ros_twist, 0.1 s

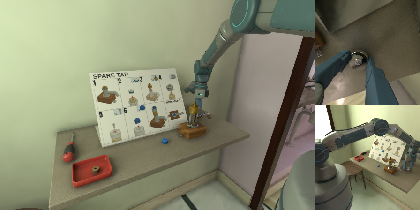R 705 -272 27, 0 1 -100, 75 -67 -1, 45. Base. Camera 98 324 381, 82 -46 -36, -48 -88 2

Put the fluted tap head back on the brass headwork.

twist: {linear: {x: -0.021, y: 0.049, z: 0.216}, angular: {x: 0.00, y: 0.00, z: 0.00}}
gripper: {position: 0.035}
cmd_vel: {linear: {x: 0.000, y: 0.000}, angular: {z: 0.00}}
